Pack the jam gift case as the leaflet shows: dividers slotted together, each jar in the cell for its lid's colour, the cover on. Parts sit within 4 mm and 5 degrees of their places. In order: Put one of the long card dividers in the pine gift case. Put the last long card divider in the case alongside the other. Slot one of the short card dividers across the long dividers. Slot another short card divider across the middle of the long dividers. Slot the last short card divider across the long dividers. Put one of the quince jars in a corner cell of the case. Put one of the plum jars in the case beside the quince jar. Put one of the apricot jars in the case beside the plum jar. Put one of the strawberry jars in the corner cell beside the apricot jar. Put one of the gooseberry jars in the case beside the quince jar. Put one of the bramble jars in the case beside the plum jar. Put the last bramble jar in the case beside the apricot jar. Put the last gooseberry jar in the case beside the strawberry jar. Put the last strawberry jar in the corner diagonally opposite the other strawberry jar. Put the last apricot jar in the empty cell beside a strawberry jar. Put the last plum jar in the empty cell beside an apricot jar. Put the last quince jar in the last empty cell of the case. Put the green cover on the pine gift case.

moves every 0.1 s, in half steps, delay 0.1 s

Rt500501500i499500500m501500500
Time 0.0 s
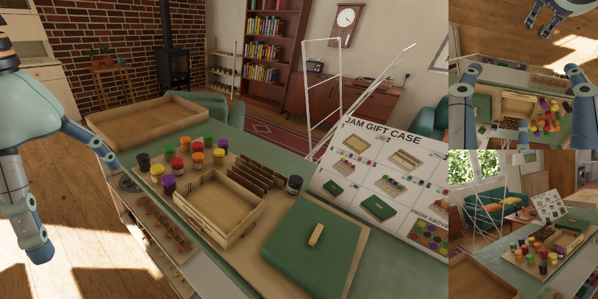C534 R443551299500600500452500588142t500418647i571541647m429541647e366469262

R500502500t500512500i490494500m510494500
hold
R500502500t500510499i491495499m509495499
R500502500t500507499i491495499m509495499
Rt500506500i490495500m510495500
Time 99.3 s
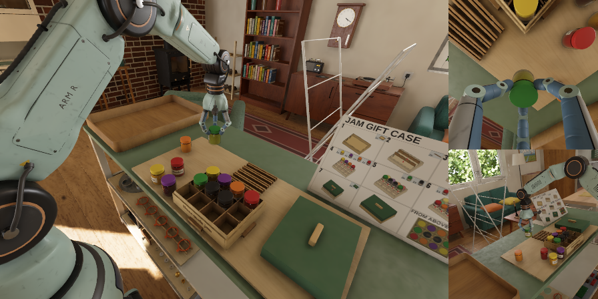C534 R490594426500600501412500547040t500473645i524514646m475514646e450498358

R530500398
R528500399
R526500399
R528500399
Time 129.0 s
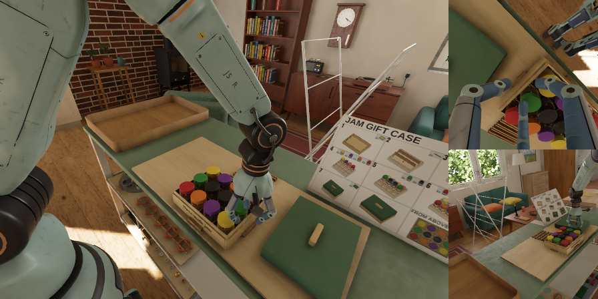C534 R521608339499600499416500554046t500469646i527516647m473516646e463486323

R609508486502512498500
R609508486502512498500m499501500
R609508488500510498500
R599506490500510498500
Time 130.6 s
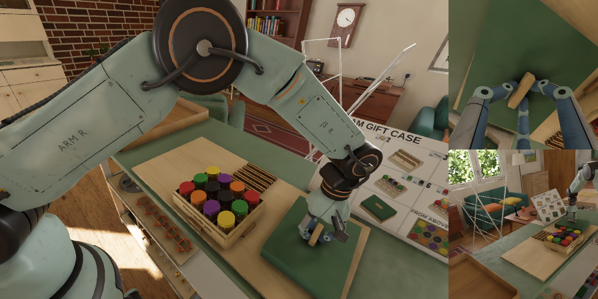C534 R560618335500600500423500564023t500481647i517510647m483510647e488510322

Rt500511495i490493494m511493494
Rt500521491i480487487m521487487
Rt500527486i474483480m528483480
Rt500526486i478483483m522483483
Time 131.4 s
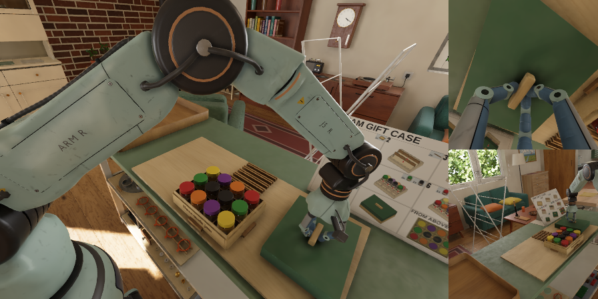C534 R560618335500600499423500564010t500483646i507509643m494509643e487509321

R500420500t500522488i491483490m508484491
R498404500500506500500i492483491m507484492
R496414502500520500500i493483492m506484493
R488434505500532500500t500521490i486488489m513488490
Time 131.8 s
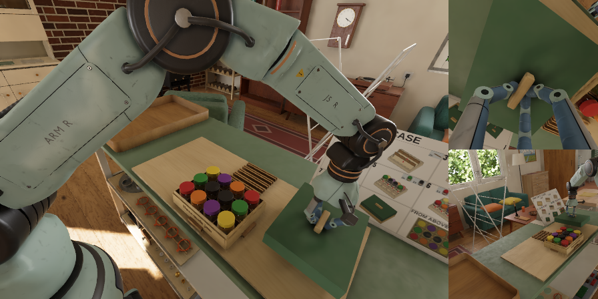C534 R560600335501600500426500568010t500482647i507508643m493508643e481501320

R471460514500536502500t500520490
R452478525500538502500i487488489
R444492529500538500500
R442498529500538500500t500519490i488488490m512488490
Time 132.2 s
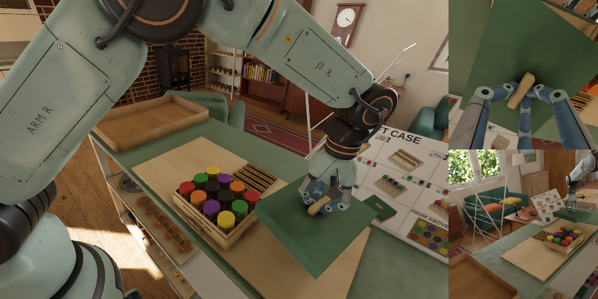C534 R552592339500600500448500585010t500483647i506509643m494509643e473494321

R442500529500538500500i489488491m511488491
R444500529500538502500
R444502531500538502500
R442502529500538500500
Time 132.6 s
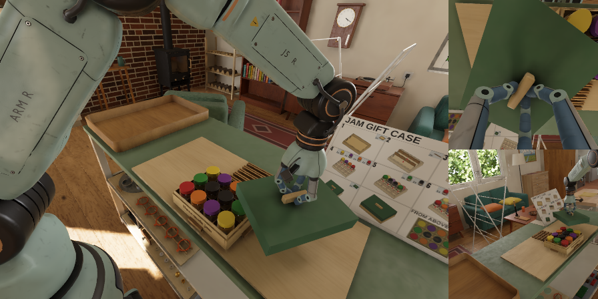C534 R540593345500600500475500597010t500482647i506509643m494509643e465488323

R442500529500538500500
R442500529500538502500
R444502529500538502500
R444502529500538500500
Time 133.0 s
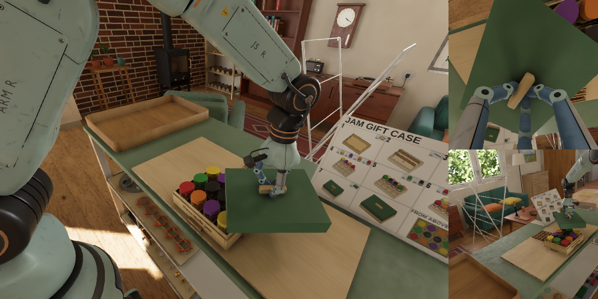C534 R527593351500600500504500600010t500482647i506509643m494509643e457484325

R444500529500538500500
R442502529500538502500
R442502529500538502500
R442502529500538500500
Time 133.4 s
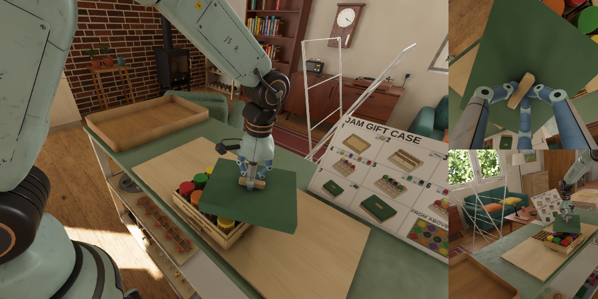C534 R514594358500600500533500595010t500482647i506509643m494509643e450480326

R444500529500538500500
R444500529502538500500
R444502529502538502500
R448502525500534502500
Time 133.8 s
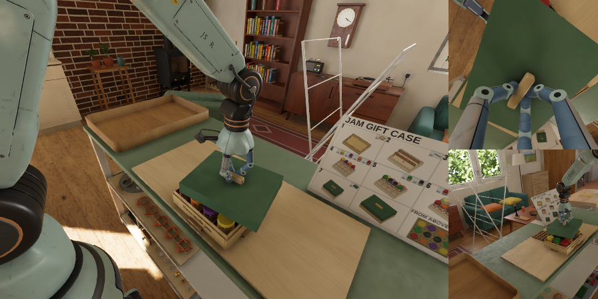C534 R502594364501600500558500581010t500482647i506509643m494509643e444478326

R467500516500522500500
hold
hold
hold
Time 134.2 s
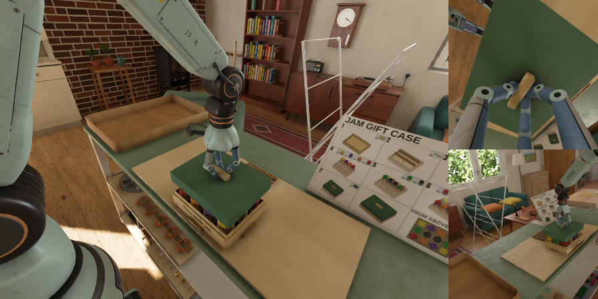C534 R496594367501600500569500573010t500482647i506509643m494509643e442477326

hold
R500514500496500504500
R498528500492498508500
R500536502494498508500
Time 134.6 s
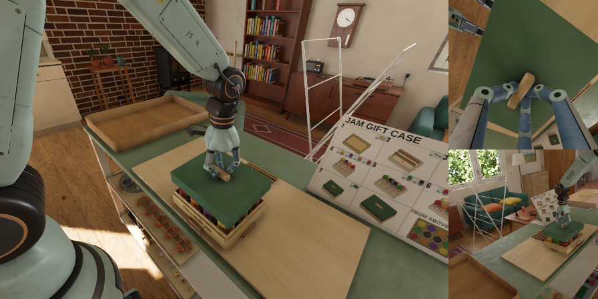C534 R496596367499600498568503573010t500482647i506509643m494509643e445479328

R500536502496500504500
R500536500
R500534500
R500528500
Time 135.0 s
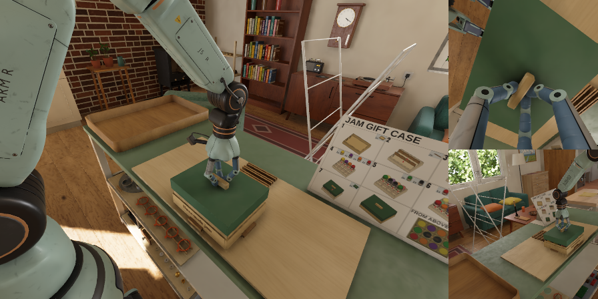C534 R496605367496600495568507573010t500482647i506509643m494509643e450482332

R500522500
R500512500
hold
hold
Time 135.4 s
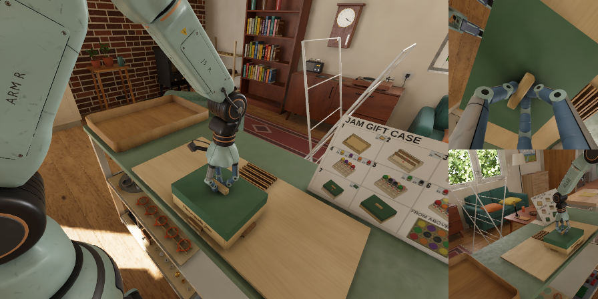C534 R496608367496600495568506573010t500482647i506509643m494509643e451483333

Rt500510496i494494496m506494496
R500500500t500499500i499500500m501500500
Rt500498500i502501500m498501500
Rt500496500i504502500m496502500
Rt500491499i512505501m489505501
R498498498t500479499i526511502m474511502
R498486500t500484500i521508503m479508503
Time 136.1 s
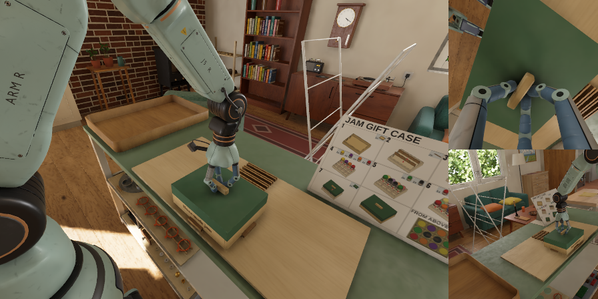C534 R496608367496600495568507573026t500474647i514513644m486513644e451483333

R500470500t500491500
R500448500t500499500i505501501m495501501
R496428496
R491418489m498500500
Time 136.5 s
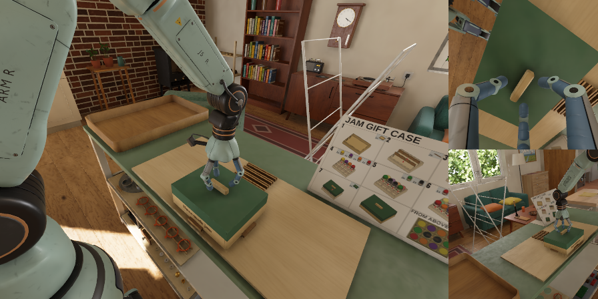C534 R496600367496600495568506573058t500462647i531519646m469519646e445479329

R483422483i501500500
R479432477
R477448477
R487472485
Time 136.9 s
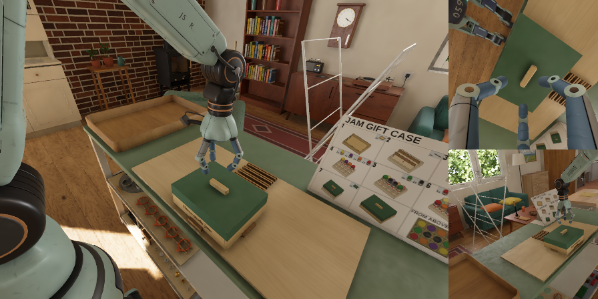C534 R492583363496600495568506573060t500462647i532519647m467519646e435474320

R496490496
hold
hold
hold
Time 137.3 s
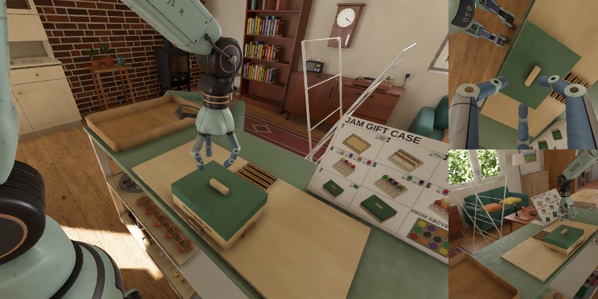C534 R491581361496600495568506573060t500462647i532519647m467519646e434473320

hold
hold
hold
hold
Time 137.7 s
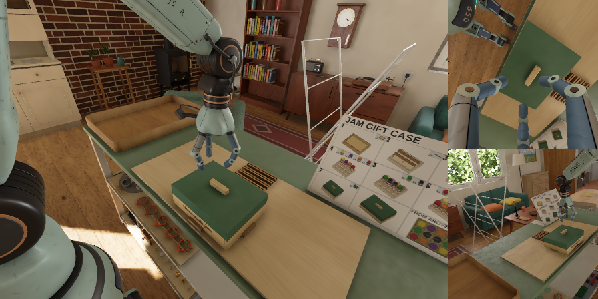C534 R491581361496600495568507573060t500462647i532519647m467519646e434473320

hold
hold
hold
hold
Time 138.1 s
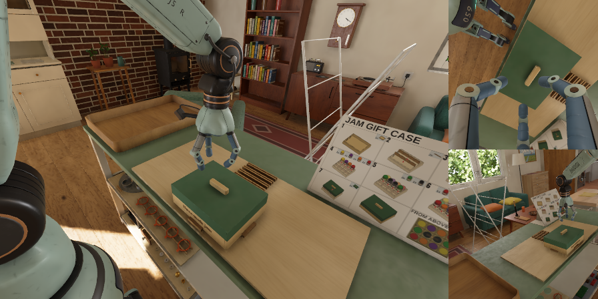C534 R491581361496600495568507573060t500462647i532519647m467519646e434473320

done
